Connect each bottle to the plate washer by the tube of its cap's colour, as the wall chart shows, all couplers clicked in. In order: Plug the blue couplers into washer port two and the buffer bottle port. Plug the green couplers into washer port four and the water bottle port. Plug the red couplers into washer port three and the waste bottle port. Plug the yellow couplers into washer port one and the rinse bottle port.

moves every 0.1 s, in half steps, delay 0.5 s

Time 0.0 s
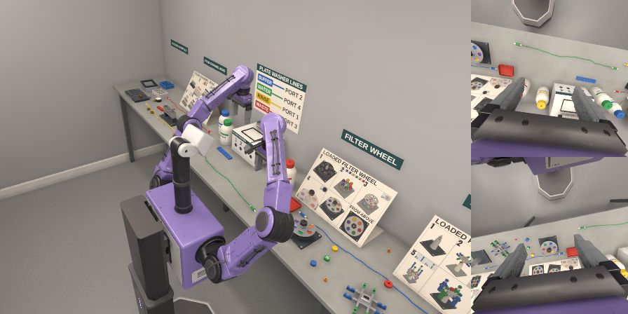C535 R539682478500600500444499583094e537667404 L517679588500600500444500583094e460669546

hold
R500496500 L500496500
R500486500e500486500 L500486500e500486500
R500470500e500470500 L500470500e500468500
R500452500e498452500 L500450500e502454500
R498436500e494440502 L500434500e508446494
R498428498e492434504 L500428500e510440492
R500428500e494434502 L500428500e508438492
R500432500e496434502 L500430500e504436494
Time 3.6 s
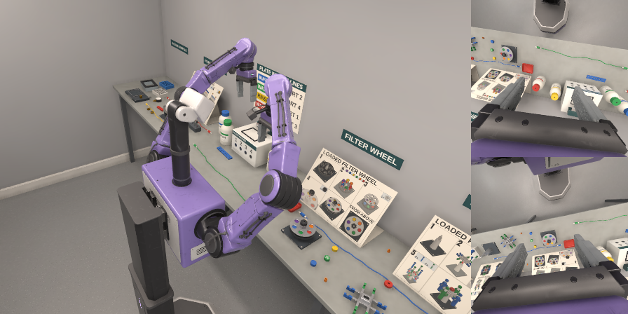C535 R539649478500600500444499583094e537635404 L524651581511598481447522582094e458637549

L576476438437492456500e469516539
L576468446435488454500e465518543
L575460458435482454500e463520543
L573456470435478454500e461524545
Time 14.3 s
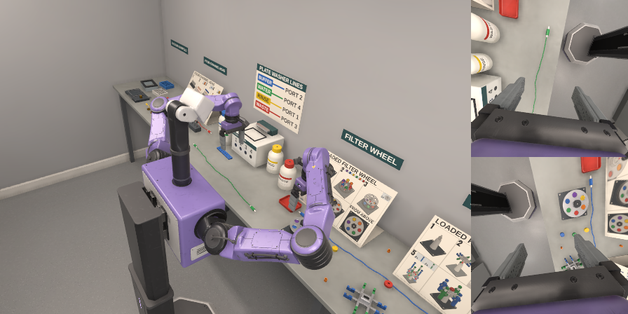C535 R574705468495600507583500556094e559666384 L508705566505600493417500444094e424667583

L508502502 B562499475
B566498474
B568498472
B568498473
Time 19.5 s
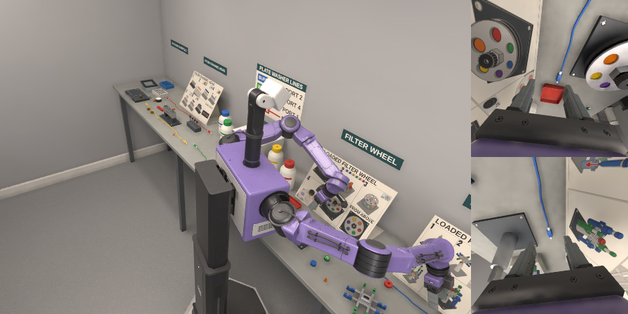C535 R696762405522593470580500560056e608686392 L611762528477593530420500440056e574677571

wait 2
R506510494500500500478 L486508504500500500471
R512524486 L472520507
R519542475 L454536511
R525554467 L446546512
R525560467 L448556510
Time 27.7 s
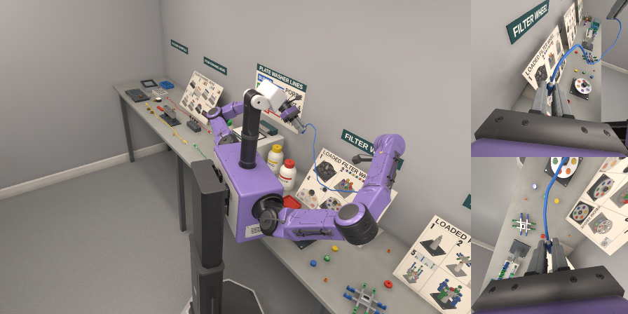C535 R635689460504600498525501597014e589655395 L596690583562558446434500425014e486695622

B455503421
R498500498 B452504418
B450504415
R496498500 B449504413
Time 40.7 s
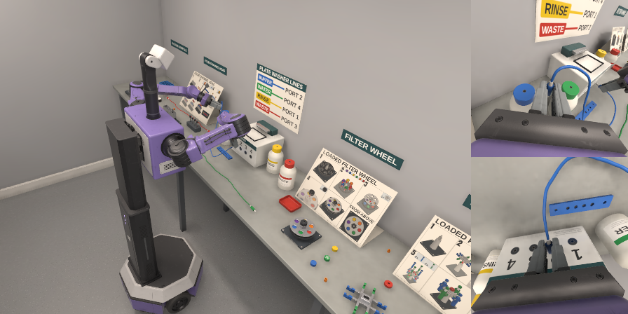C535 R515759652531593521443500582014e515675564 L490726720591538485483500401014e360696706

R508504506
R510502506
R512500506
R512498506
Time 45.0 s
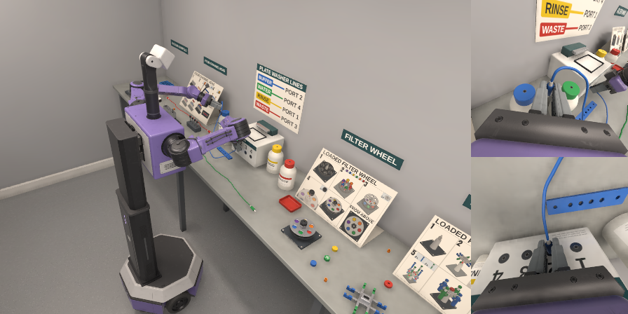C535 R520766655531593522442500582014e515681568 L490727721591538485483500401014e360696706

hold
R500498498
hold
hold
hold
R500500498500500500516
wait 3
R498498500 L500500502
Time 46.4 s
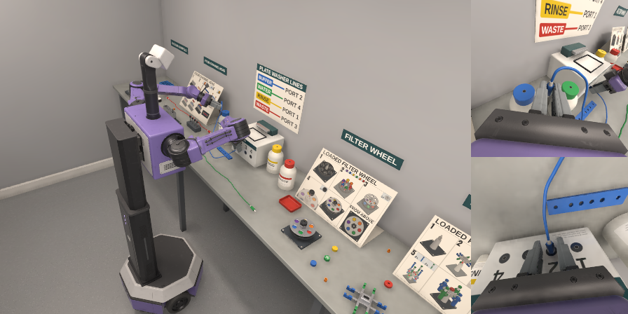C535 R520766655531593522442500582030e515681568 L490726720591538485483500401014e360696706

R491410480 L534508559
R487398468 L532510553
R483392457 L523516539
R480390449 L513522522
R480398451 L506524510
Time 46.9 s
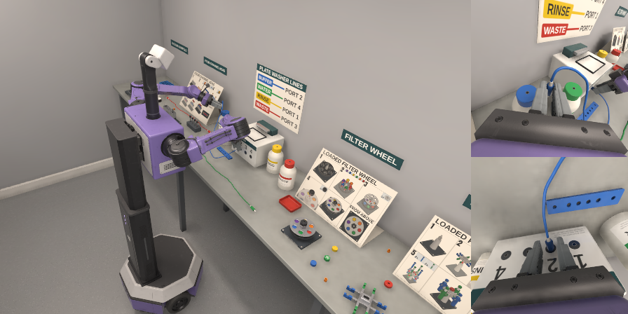C535 R519763655531593522442500582030e515679567 L492727723591538484483500401014e362696707

R481410455 L502524504
R485428464 L500520502
R489442472 L500516502
R493462482 L500514500
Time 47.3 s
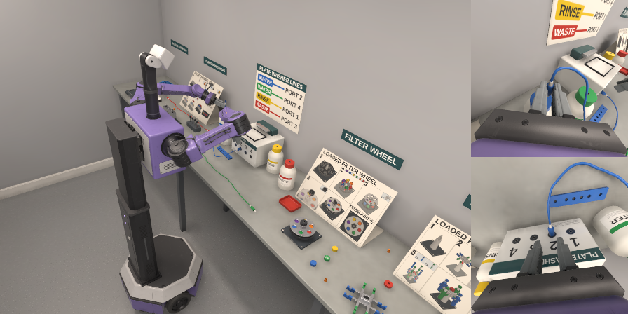C535 R517748651531593522442500582030e514671561 L497728732591537484483500401014e369697709

R496478488 L500514500
L500514500
L500518500500502502500
L500518500
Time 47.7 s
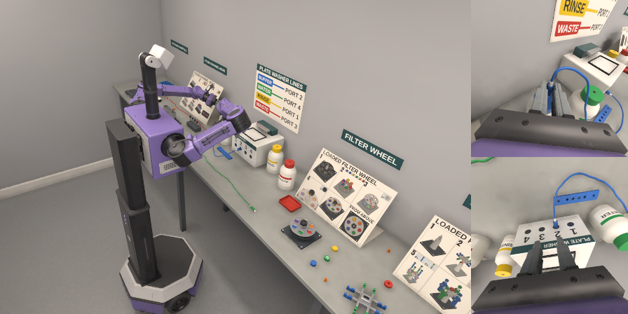C535 R514733643531593522442500582030e513661551 L498732733592537485483500401014e371699709

hold
hold
hold
hold
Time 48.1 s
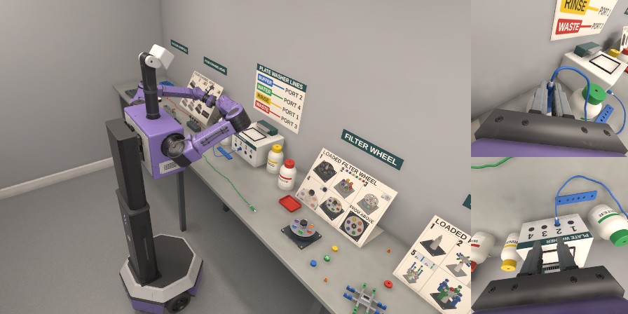C535 R513729641531593522442500582030e513660549 L498734733592537485483501401014e371699709

hold
hold
L500516500498500504500
L500522500498500506500
L500528500
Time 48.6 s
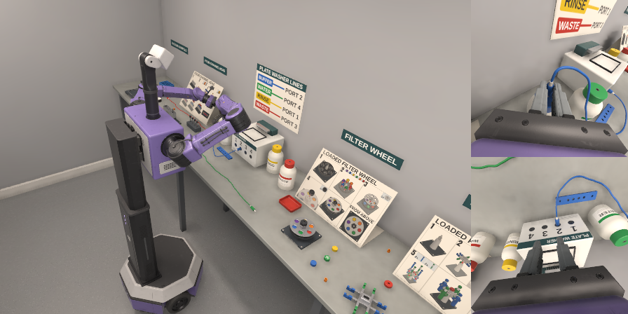C535 R513729641530593522442500582030e513660549 L498734733592536484483501401014e372700709

L500534502500500508500
L500540502
L502546502498502510500
L502550504498502512500
L502554504
L502554504
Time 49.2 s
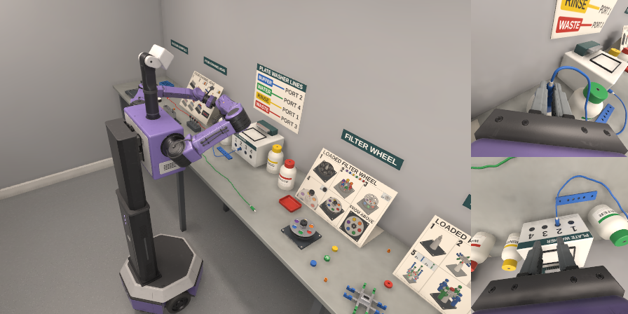C535 R513729641531593522442500582030e513660549 L498735733592536484483500401014e372700709

hold
hold
hold
L500536502500500510500
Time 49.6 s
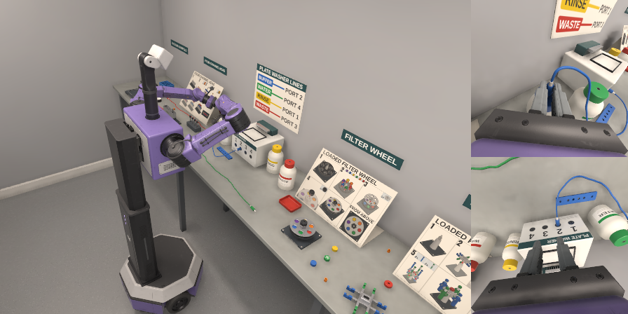C535 R512728640531593522442500582030e513660549 L498735733592536484483501401014e373700709

L500524500500500506500
L500510498500500504500
L500498498500500502500
L500496496
L500494496500500500500
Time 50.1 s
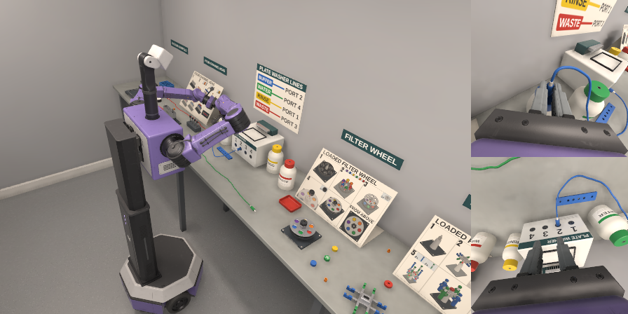C535 R512728640531593522442500582030e513660549 L498736733592536484483500402014e373701709

hold
hold
hold
hold
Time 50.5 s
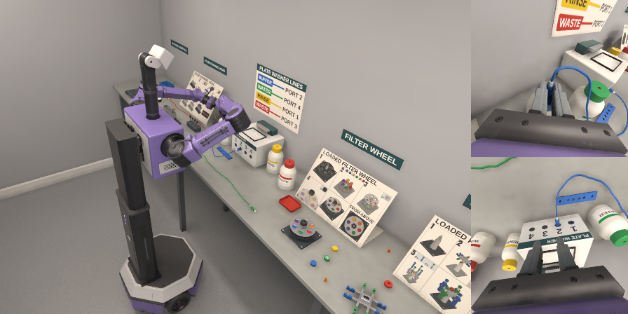C535 R513729641531593522442500582030e513660549 L498736733592536484483500401014e372701709

hold
L498498498500500500500
hold
hold
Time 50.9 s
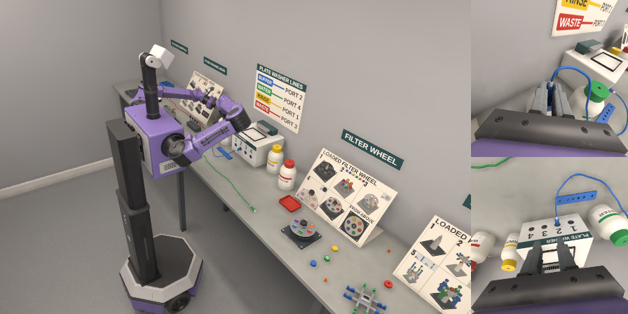C535 R513729642530593522442500582030e513660549 L498736733592537484483500401014e372700709

hold
L498498498500500500516
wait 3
R500492500 L492500502
R500470500 L472494505
R500440500 L450480508
R500410496500502500500 L428458512
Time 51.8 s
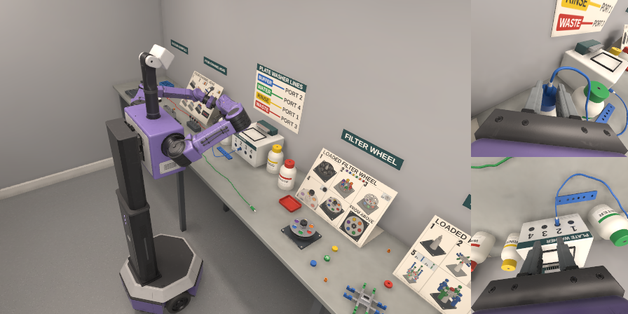C535 R513729642530593522442500582030e513660549 L498736733592537484483500401030e372700709

R500396490500508502500 L422434512
R505404474500522506500 L432408510
R509426460502534510500 L448388504500502500500
R514456448502542514500 L458376497502504504500
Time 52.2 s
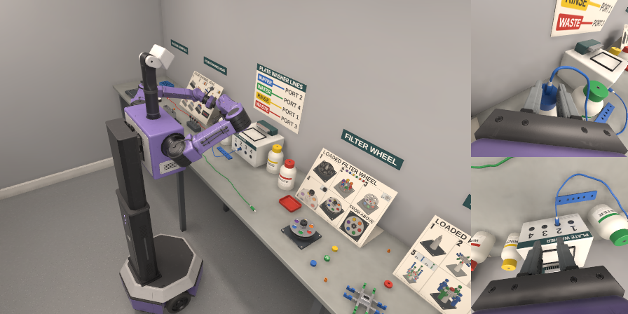C535 R513728642530593522442500582030e512660549 L497736733591537484483500401030e371700709

R514478442503544516500 L463382483506508510500
R516490440503546516500 L463404465511516520500
R512496440503548516500 L464434451517520527500
R512496442501548516500 L466464441521524533500
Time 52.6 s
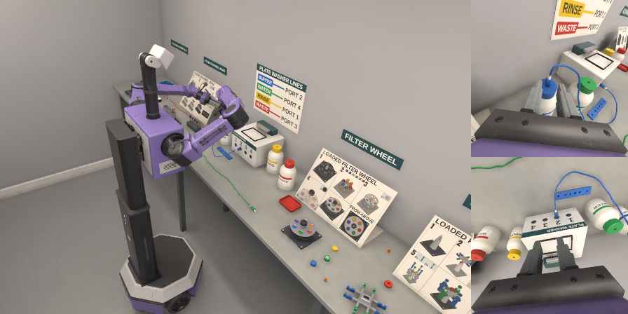C535 R513714640530593521445499584030e509654546 L486728735592537485483500401030e361698707

R514496442501548516526 L470484437521524533526
R514496442501546516500 L472496435521524535500
R514498442501546516500 L474502433521526535500
R514498442501548516500 L472502433521526535500
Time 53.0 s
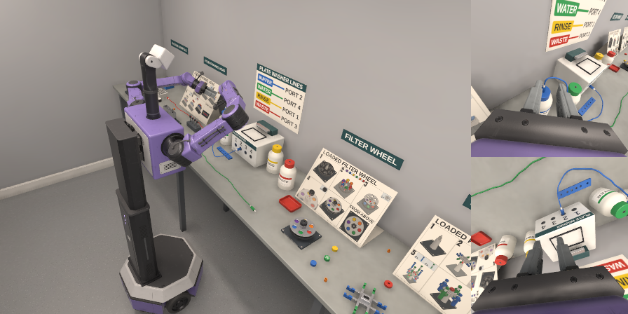C535 R516708631527595515468494595030e509653539 L479708733588543482478503402030e356693705

R512496442501548516500 L472502433521526535500
R512496442501548516500 L472502435521526535500
R512496442501546516500 L472502437523526535500
R512498442501546516500 L470502437523526535500
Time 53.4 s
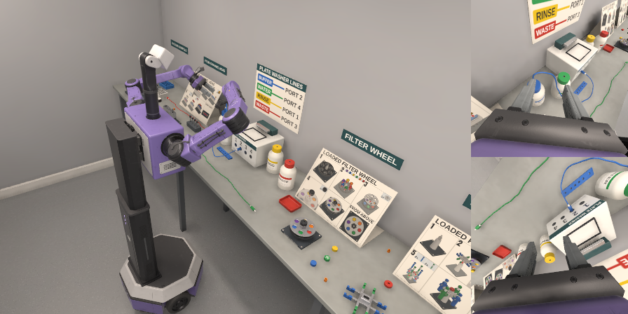C535 R517707623522597511491491599056e510654534 L474705724579558477467508406056e356692705

R512496442503548516500 L470502437523524535500
R512496444504548514500 L470502437521524535500
R512496444502548514500 L470500437521524535500
R512496444501546516500 L470500437521526535500
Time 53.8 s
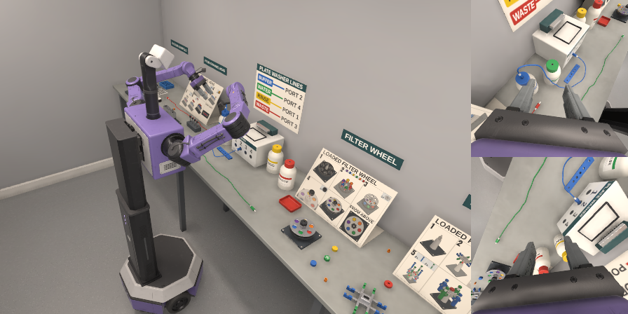C535 R519707613515599507520490597056e510655525 L469705713561575475451511414056e359688705

R512496444501546516500 L470500439521526535500
R514496444503546516500 L470498439521526535500
R512498446501546516500 L472498441521524535500
R512496450502542514500 L474498445519522531500
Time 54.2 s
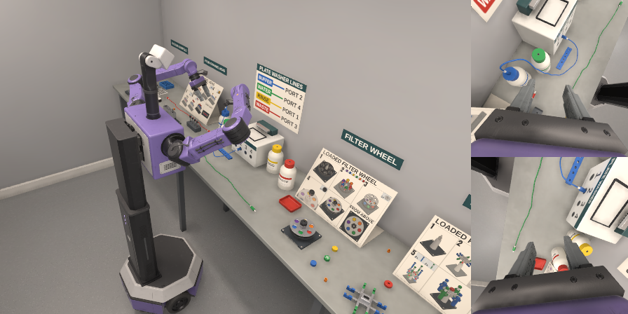C535 R521706605508599505545491589056e510658517 L465706703543588478438511422056e363684706

R509496458502536512500 L477498455517518527500e536472497
R507496466502528508500 L481498463513516522500
R505498476500522506500 L487498474509512516500
L493498484
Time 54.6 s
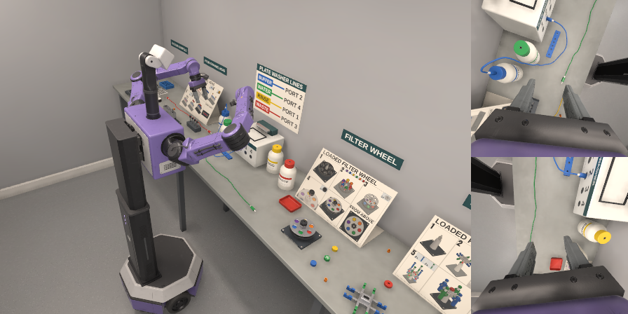C535 R523706597502600505563495577056e510660512 L461706695526595483428508431056e366680706

hold
R500500498 L498500498
hold
hold
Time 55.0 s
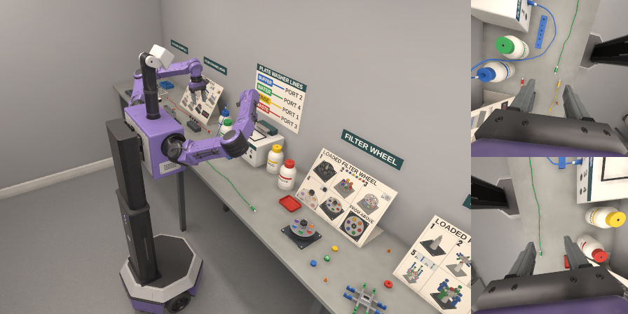C535 R524705590496600507579499561056e509664505 L457706687509599492419502441056e373674705

hold
B498500497
B489500485
B478501469
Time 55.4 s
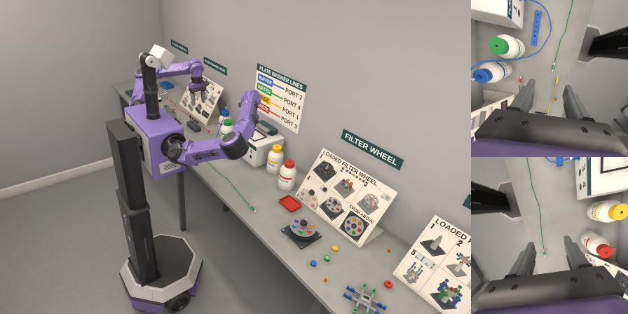C535 R525705588495600507582500558056e508664504 L456705685506600493418501443056e374673705

B473501459
R492496488502500500500 B477501466
R496498494 B488500484
hold
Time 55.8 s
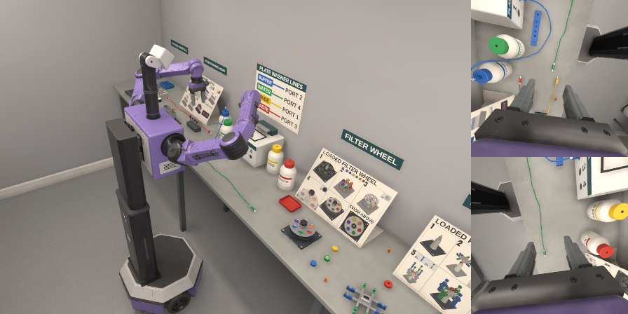C535 R525705588495600507582500557056e508664504 L456706685506600493418500443056e374673705

hold
hold
hold
hold
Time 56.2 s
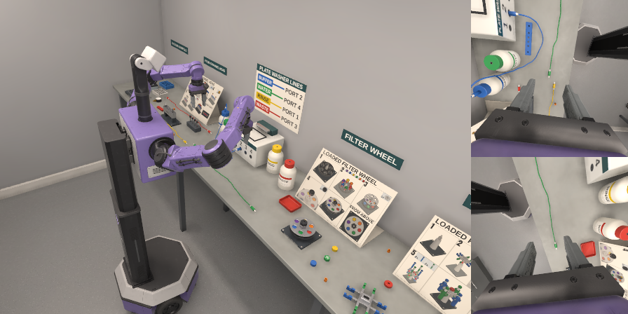C535 R516705569496600508587499549056e493664489 L457704672505600493413501451056e378673702

hold
hold
hold
hold
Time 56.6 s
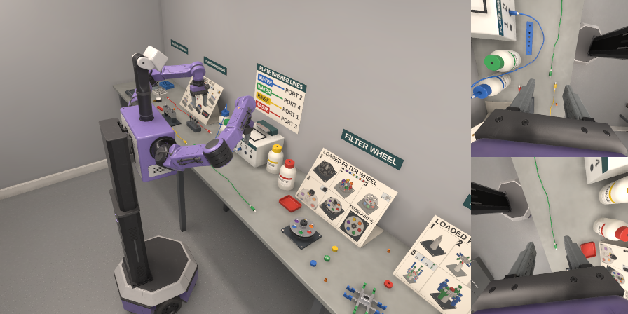C535 R518706572495600507587501549056e492665489 L459706675505600492413500451056e378673702

hold
hold
hold
R502504498 L500504502
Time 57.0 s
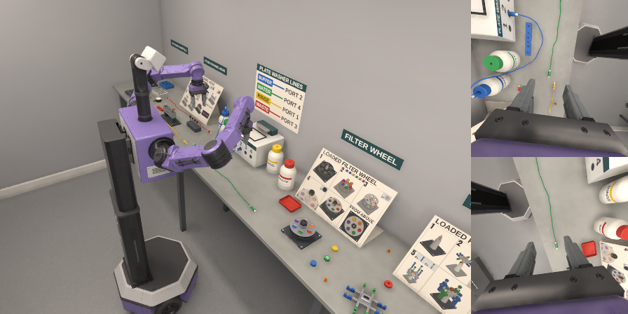C535 R517705571496600507587500549056e492665489 L458705674505600492413501451056e378673702

R510522488494500496500 L498522502506500504500
R519544473486500492500 L496546502514498508500
R527570455478498487500 L492574500524498515500
R538592439471498483500 L490596500531498519500
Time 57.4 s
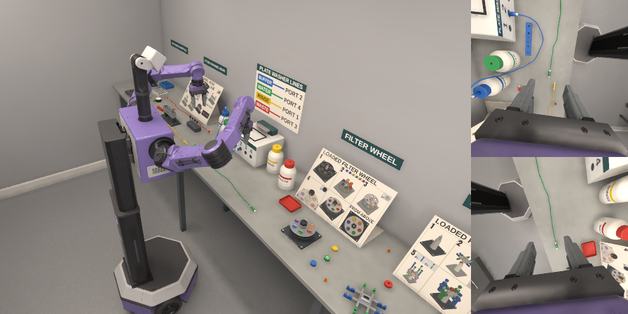C535 R517705570496600507587500549056e492665489 L458705674505600493413501451056e378673702

R546608429467498481500 L488614500535498521500
R550618424463498479500 L488622502537498523500
R550622424463496477500 L486628502539496523500
R546624425463496477500 L488630502537496521500
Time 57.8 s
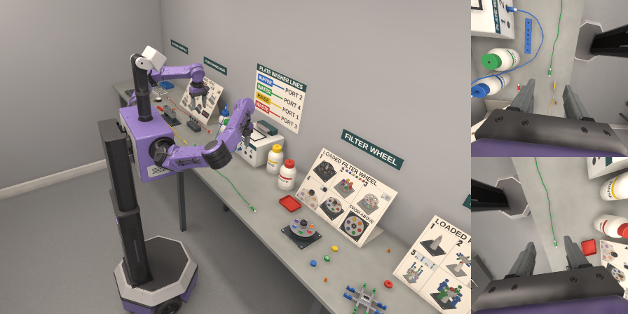C535 R519710568499600502587500549056e492666488 L458711674502600498413500451056e379674702

R540630435469496481500 L488634502531498517500
R532634449474498485500 L492632500524498513500e560538500
R521628467482498489500 L494622500514500508500
R511616482 L496608500
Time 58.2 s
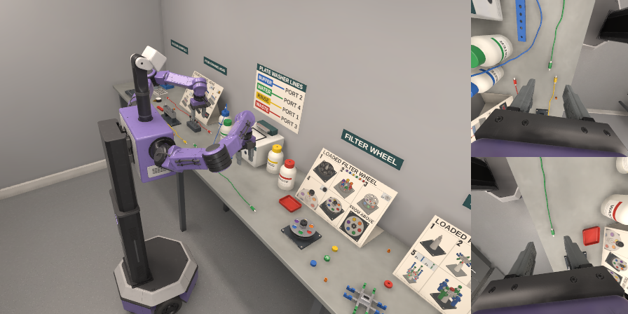C535 R526728556509598484586500550056e493669486 L456729675489598517414500449056e386674702

R504596494 L498590502
R500576498500500498500 L498570500
R498550500 L498546500
hold
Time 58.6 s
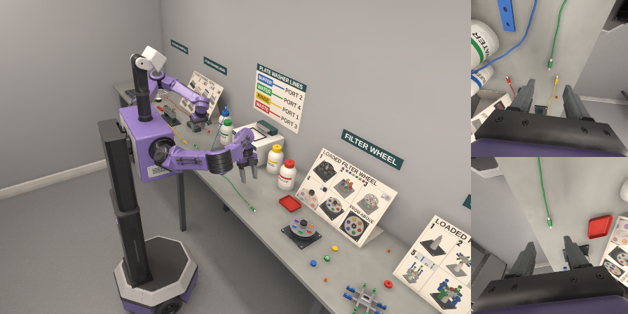C535 R532748547518593469586501551056e496673488 L454749675481593531414500448056e396678701

hold
hold
hold
hold
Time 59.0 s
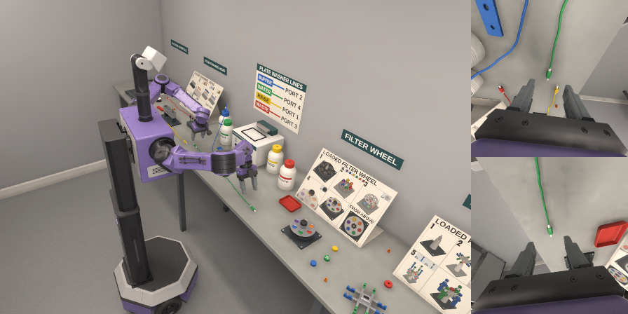C535 R532761547519593467586500552056e499677491 L454762675480593532414499448056e399684702

hold
hold
hold
R504510492500500500478 L496510508500500500478
R511524484 L491524516
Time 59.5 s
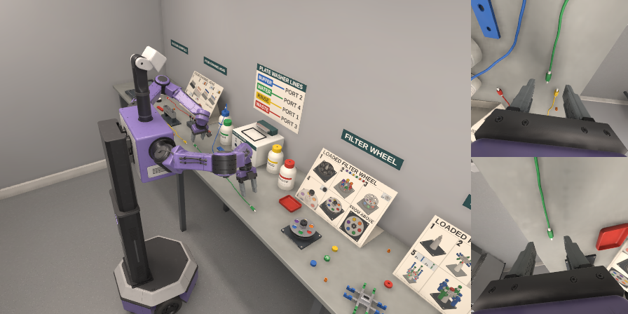C535 R532763547519593468586500552056e500677491 L454763675480593532414500448056e399684702

R517540475 L485540528
R521552469 L481552533500498500500
R521556469 L481556535
R519556473 L483556531
R513552480 L487552522
R506544486 L494544514
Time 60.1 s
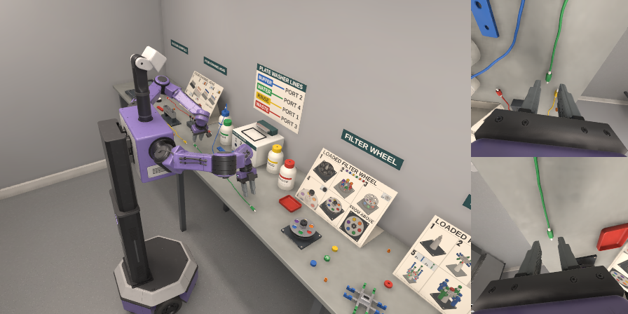C535 R533764545519593468586500552034e499678491 L453764676480593532414500448034e399685702

R502536494 L496536504
R502528498 L498528502
R502522500 L498522500
R500516500 L500518500
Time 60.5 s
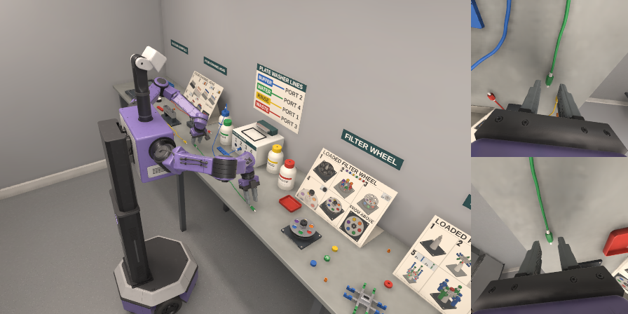C535 R536774540519593468586500552034e500682490 L451774682480593532415500448034e396689704

hold
hold
R500502500
hold
